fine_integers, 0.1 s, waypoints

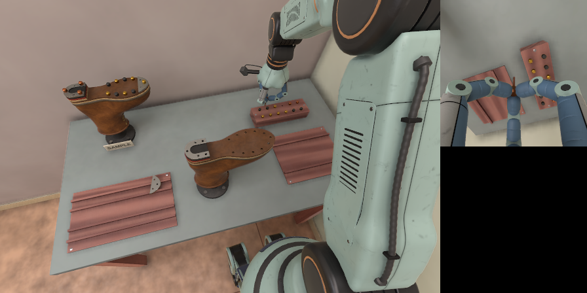R 495 -87 193, 0 0 -100, 64 -77 0, 6, tips 0 -11 132, 9 6 132, -10 6 133. Base. Head -14 60. Camera 38 194 747, 49 -12 -86, -24 -97 0
49472,-8727,19284,29520,10730,61,637,0,-1081,13184,944,633,13204,-968,596,13255,0,0,0,-2456,10435

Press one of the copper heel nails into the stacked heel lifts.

46853,-4289,22093,29325,11389,-53,2161,0,1292,10897,-1860,-1185,9507,2033,-1123,9355,47,-48,-5,-2513,10398
